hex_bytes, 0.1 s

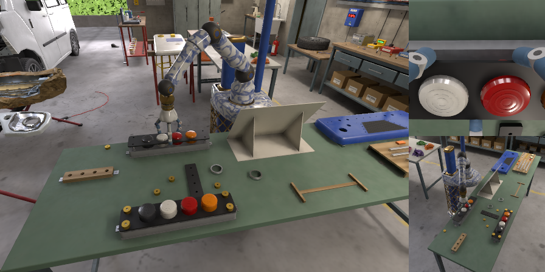R -168 626 924, -1 100 0, 95 1 -32, 103, tips 0 -56 147, 46 23 147, -62 34 146. Base. Camera 700, 1 57 82, 100 -1 0

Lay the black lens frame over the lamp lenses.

80480481C800800800607800800800800800800800800800800800800
